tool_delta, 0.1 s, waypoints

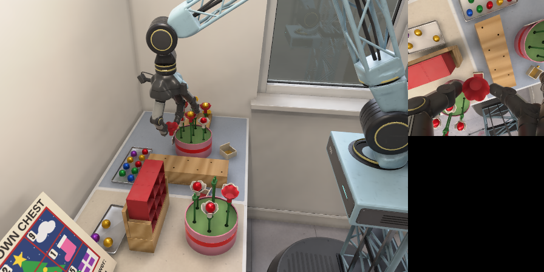R -103 483 813, 1 100 4, 50 -4 86, 44, tips 0 -35 176, 30 111 168, 0 32 178, -30 110 168. Base. Camera 786, 0 54 84, 100 0 0

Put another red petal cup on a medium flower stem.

R419444497500499498485t500503500i500500500m500494499r500500500 B500500500
